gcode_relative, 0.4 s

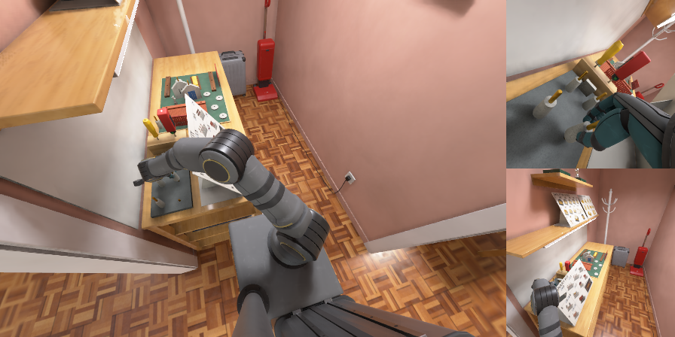R 450 381 89, 0 0 -100, 100 1 0, 15, tips 13 24 105, 18 52 105, 4 51 106. Base. Head -15 58. Camera 6 142 714, 51 -14 -85, -26 -97 0

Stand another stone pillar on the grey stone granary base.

G91 G1 X0.6 Y-1.8 Z-3.6 A-0.4 B-1.2 C0.0 S0.3
